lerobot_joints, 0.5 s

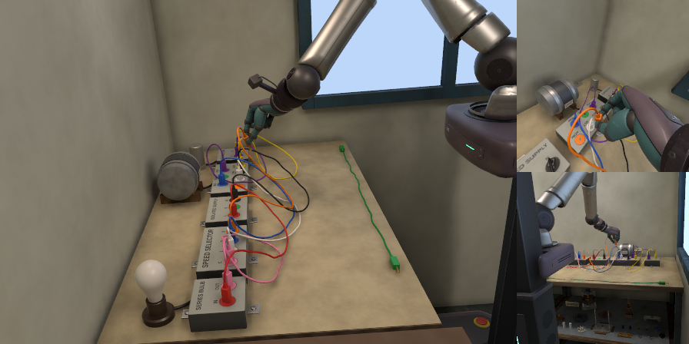R joints 36 45 34 105 65 -47 -22, 619 -182 173, 45 -2 -89, 28 -94 16, 1, tips 15 35 123, 16 58 125, 7 45 63, -10 43 56, -22 42 51. Torso joints 716. Base. Camera 600 985 580, 0 -92 -40, -100 3 -8
{"j1.pos": 36.4, "j2.pos": 45.3, "j3.pos": 33.6, "j4.pos": 105.1, "j5.pos": 65.3, "j6.pos": -47.5, "j7.pos": -21.6, "grip.pos": 1, "thumb_x.pos": 14.7, "thumb_y.pos": 35.2, "thumb_z.pos": 123.4, "index_x.pos": 16.4, "index_y.pos": 57.7, "index_z.pos": 125.2, "middle_x.pos": 6.9, "middle_y.pos": 45.1, "middle_z.pos": 62.5, "ring_x.pos": -10.0, "ring_y.pos": 43.1, "ring_z.pos": 55.7, "little_x.pos": -21.9, "little_y.pos": 41.7, "little_z.pos": 50.9, "t1.pos": 716.1, "forward.pos": 0.0, "left.pos": 0.0, "turn_left.pos": 0.0}

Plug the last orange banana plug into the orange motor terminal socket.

{"j1.pos": 37.0, "j2.pos": 59.6, "j3.pos": 34.6, "j4.pos": 104.5, "j5.pos": 47.0, "j6.pos": -55.6, "j7.pos": 11.8, "grip.pos": 0, "thumb_x.pos": 19.8, "thumb_y.pos": 61.3, "thumb_z.pos": 112.4, "index_x.pos": 21.1, "index_y.pos": 31.1, "index_z.pos": 112.3, "middle_x.pos": 6.9, "middle_y.pos": 45.1, "middle_z.pos": 62.4, "ring_x.pos": -10.1, "ring_y.pos": 43.4, "ring_z.pos": 55.5, "little_x.pos": -21.5, "little_y.pos": 41.7, "little_z.pos": 50.9, "t1.pos": 716.1, "forward.pos": 0.1, "left.pos": 0.0, "turn_left.pos": 0.0}
